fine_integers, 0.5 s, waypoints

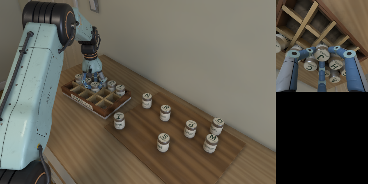R 510 356 77, 1 0 -100, -19 98 0, 38, tips 0 -26 146, 23 14 146, -25 14 146. Base. Camera -14 -304 678, 63 47 -62, 61 -79 1
50953,35554,7709,-2934,31186,63,3825,0,-2596,14608,2318,1385,14561,-2458,1425,14589,0,0,0

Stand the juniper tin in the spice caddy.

50957,35541,7621,-2933,31194,62,4959,0,-3329,14631,2861,1600,14609,-2825,1691,14608,6,17,0
